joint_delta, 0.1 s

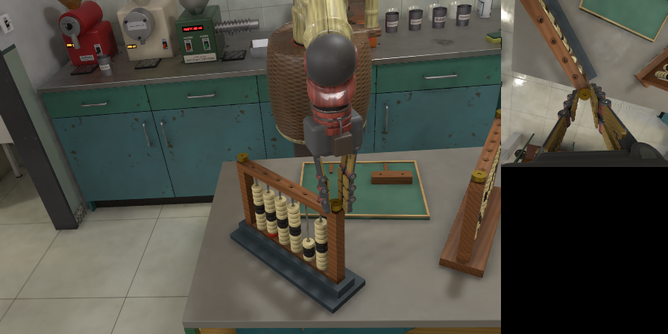R joints 2 64 6 37 1 72 -19, 874 -21 251, 0 1 -100, -29 96 1, 24. Torso joints 417. Base. Camera 1549 -78 781, -83 -12 -54, -6 99 -12

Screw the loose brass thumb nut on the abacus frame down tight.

R501506496495499510770490 B500500500
